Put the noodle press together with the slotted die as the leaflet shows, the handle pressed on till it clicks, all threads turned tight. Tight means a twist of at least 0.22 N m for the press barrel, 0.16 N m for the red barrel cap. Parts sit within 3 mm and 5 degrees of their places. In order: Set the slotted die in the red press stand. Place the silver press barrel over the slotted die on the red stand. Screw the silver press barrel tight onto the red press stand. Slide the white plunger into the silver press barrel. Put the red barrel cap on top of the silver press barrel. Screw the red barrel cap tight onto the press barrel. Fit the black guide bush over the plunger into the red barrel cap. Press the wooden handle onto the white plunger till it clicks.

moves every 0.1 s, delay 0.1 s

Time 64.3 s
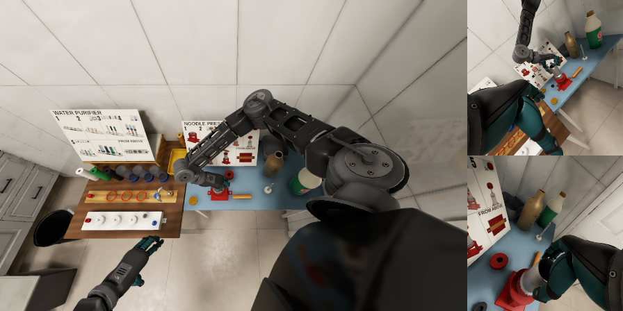C563 R483685305500600499600500499060t515509624i524584626m506584626r490540566e526598341 L437652230500600500473500404096t515512623i521394624m504394625r487393622e449615122 E440563

R500500500501494500500
hold
hold
R500500500500498500500t500505500i500496500m500495500
R500500500500496500500
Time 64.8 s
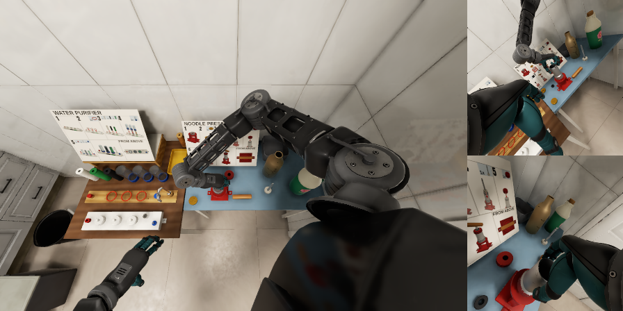C563 R483685305500600500600500509060t515509624i524584626m506584626r490540566e524597341 L437652231500600500473500404096t515512623i521394624m504394625r487393622e449615122 E440563

Ri500495500m500494500
Rt500504500i500495500m500494500
Rt500504500i500495500m500494500
Rt500504500i500494500m500494500
Rt500499500i500494500m500499499
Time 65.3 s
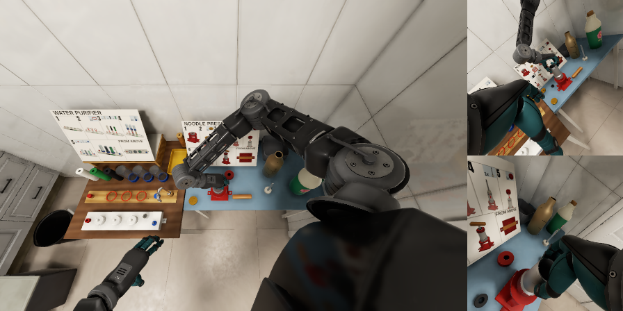C563 R483685305500600500599500513046t515515625i524576626m506576626r490540566e524597340 L437652231500600500473500404096t515512623i521394624m504394625r487393622e449615122 E440563

R500500500500502500500t500503500i499498500m500497499
R500501500500512500500t501512498i499495499m500493498r500500498e503499502
R499501500500525500500t502520496i499492498m500490497r500500497
R499500500500539500500t502521496i499491498m500489497
R500500500500549500500t502521496i499489498m500488497r500500497
R500500500500554500500r500500497e531502512
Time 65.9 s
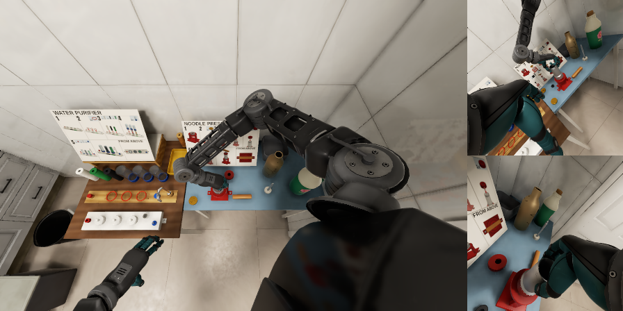C563 R483685305500600500598500479043t515517624i524575625m506575626r490541563e527598342 L437652230500600500473500404096t515512623i521394624m504394625r487393622e449615122 E440563

R500500500500555500500
R500500500500554501500r500500497
R500501500500554501500e544496512
R500501500500555500500
R500501500500555500500t503521496r500501498
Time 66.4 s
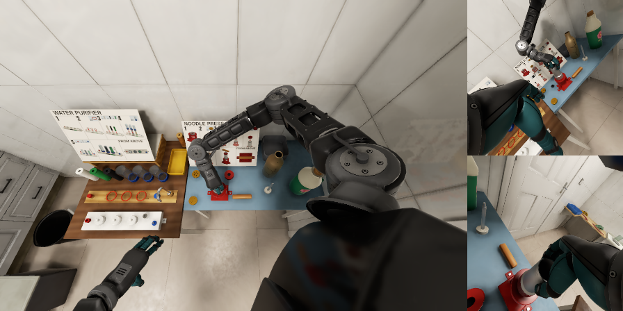C563 R483685305500600500536500407042t514517624i525574625m507574626r490541559e546598348 L437652231500600500473500404096t515512623i521394624m504394625r487393622e449615122 E440563

R500501500500555501500e544488506
R500501500500553501500
R501501500501545500500r500501499
R501501500501537500500
R501501500500532501500
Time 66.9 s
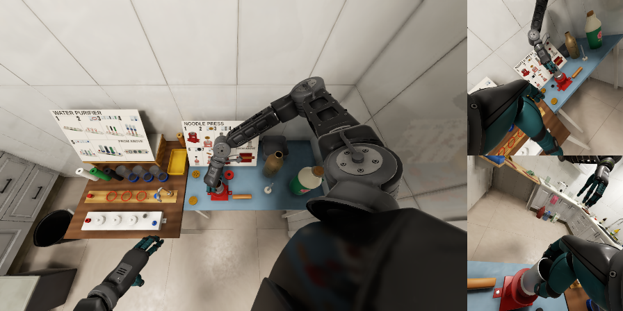C563 R483685305501600500445501416042t515517624i525574625m507574626r490542557e567593351 L437652230500600500473500404096t515512623i521394624m504394625r487393622e449615122 E440563

R501501500500531501500e520504496
R501501499500531500500e522513492
R501501499500531500500e523518489
R501501499500531500500e521521487
R501502500501533499500
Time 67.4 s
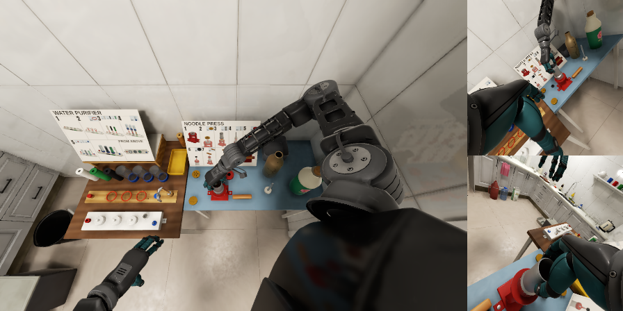C563 R483685305500600500409500459042t515517624i525574625m507574626r490542556e577596348 L437652231500600500473500404096t515512623i521394624m504394625r487393622e449615122 E440563

R501502500501536499500
R500501500501539500500
R500501500501546500500
R500501500501550500500
R500501500500545500500
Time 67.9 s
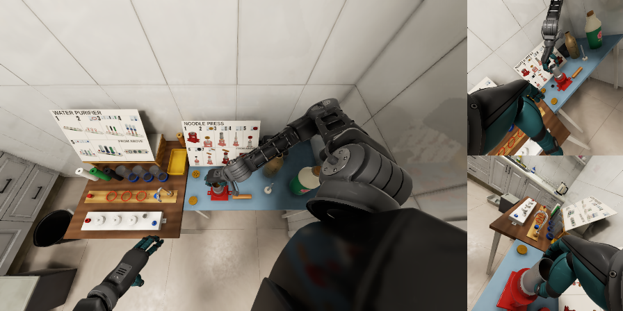C563 R483685305500600500403500526042t515517624i525574625m507574626r490542556e583609341 L437652231500600500473500404096t515512623i521394624m504394625r487393622e448615122 E440563

R500501500500535500500
R500501499501520499500
R500501499
hold
hold
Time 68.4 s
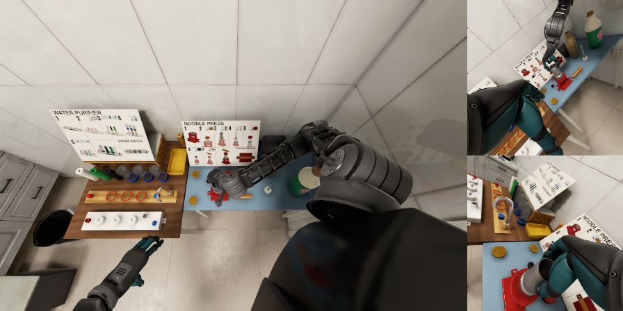C563 R483685305500600500429500570042t515517624i525574625m506574626r490542556e580622332 L437652231500600500473500404096t515512623i521394624m504394625r487393622e448615122 E440563

R500501500500502500500t501511499i499495499m500494499
R500501500500504500500t499500500i500499500m500499500
Rt500498500i500502500m500502500
R501501499500499499500t500496500i500505500m500504500
R501501499500485500500t501492500i500511500m500511500r500499502
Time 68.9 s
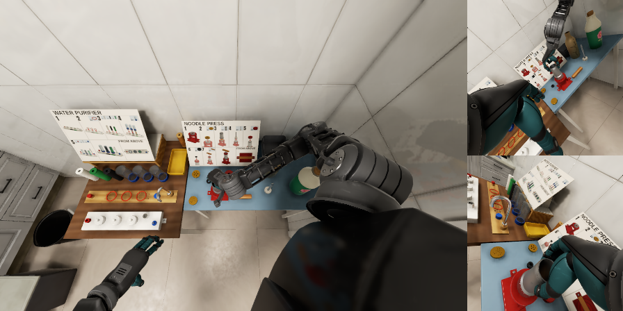C563 R483685305500600500431500573045t514514625i525574626m506575626r490542556e579623331 L437652231500600500473500404096t515512623i521394624m504394625r487393622e448615122 E440563

R500500500500469500500t501494500i499510500m500511500r500499505
R500500501500455500500t501497500i499505500m500507499r500498506
R499499500499448500500t500501500m500501500r500499506
R500499500499451500500m500498500r500499505
R500499501499458500500r500500503
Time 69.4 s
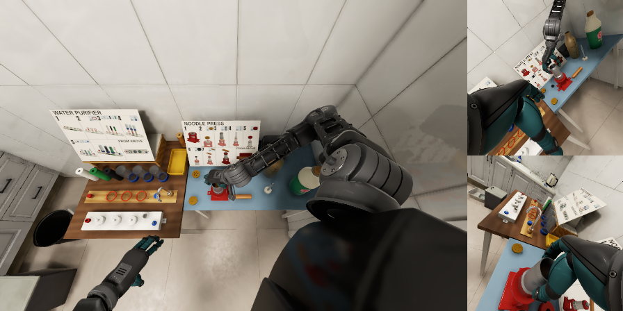C563 R483686305501600501402501522062t515509625i524585626m507586625r490540563e583609340 L437652231500600500473500404096t515512623i521394624m504394625r487393622e448615122 E440563

R500500500499463500500
R499499500499465501500
R499499500499467501500e481481512
R499499500499468500500e476479513
R499499501499468500500
